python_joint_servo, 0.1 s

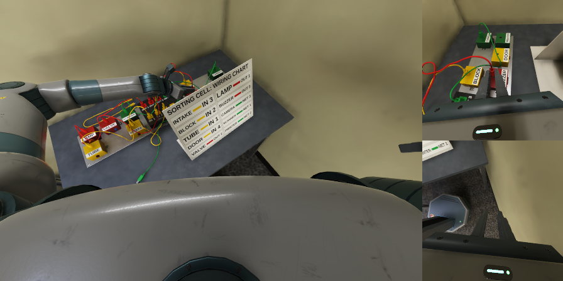R joints 106 127 -83 135 -84 97 4, 228 -583 1098, 25 2 -97, 8 -100 0, 28. L joints 69 42 -96 107 -145 35 46, 676 75 892, 54 -51 -67, -69 -72 0, 13. Torso joints 768. Base. Head -3 66. Camera 113 -5 1470, 41 -2 -91, -5 -100 0
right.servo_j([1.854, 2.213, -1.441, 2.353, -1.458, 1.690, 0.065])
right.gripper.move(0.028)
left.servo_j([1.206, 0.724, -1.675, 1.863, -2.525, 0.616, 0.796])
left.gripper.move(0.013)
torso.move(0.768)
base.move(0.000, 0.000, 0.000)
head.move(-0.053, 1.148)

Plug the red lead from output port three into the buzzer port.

left.servo_j([1.173, 0.717, -1.667, 1.841, -2.554, 0.601, 0.795])
left.gripper.move(0.000)
